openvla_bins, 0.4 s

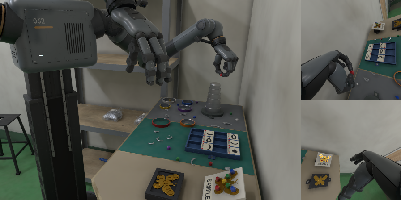R -11 -62 498, -1 94 33, 63 26 -73, 96, tips 17 -13 122, 29 106 123, 6 107 125, -18 107 121. L 315 -103 981, -1 94 34, -52 -29 80, 0, tips 16 -34 107, 25 -55 109, 6 -45 64, -14 -42 57. Base. Camera 440, 1 -94 -33

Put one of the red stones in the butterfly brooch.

128 128 128 128 128 128 255 128 128 128 128 128 128 128 128 128 128 128 128 86 137 64 128 145 135 0 128 128 128 128 128 128 128 128 128 128 128 128 128 128 128
